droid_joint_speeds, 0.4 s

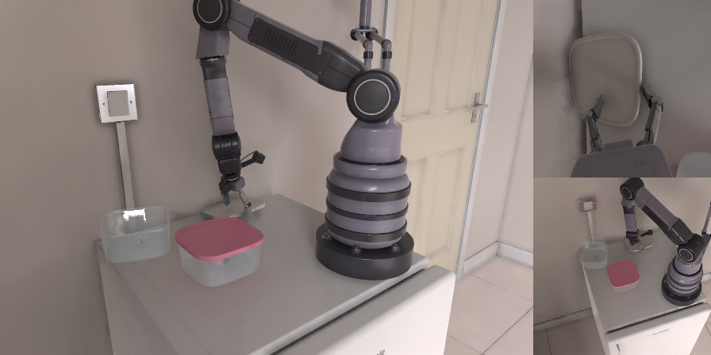R joints 11 58 129 65 -27 -135, 307 -146 890, -1 -42 -91, -87 45 -20, 62. Camera 98 778 1268, 13 -94 -30, -99 -14 -1

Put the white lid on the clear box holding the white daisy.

[-0.37, 0.22, -0.09, 0.56, -0.63, 0.05, 0.35]
